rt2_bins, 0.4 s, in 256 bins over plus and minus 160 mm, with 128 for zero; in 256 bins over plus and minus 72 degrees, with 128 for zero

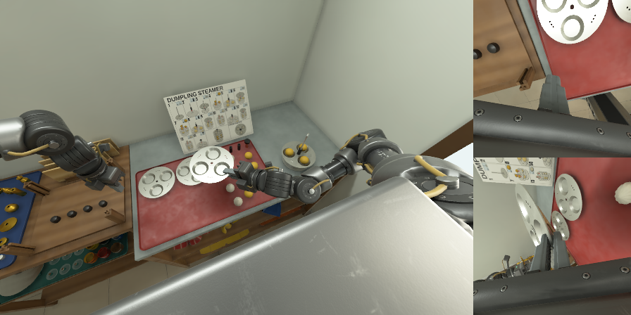R 433 -118 194, 71 53 -46, -37 -27 -89, 7. L 521 266 187, 0 0 -100, -50 -87 0, 0. Base. Head -22 54. Camera 118 -28 746, 54 -22 -81, -37 -93 0

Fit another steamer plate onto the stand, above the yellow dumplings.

0 139 53 155 128 128 112 255 128 128 128 128 128 128 254 128 128 128 128 128
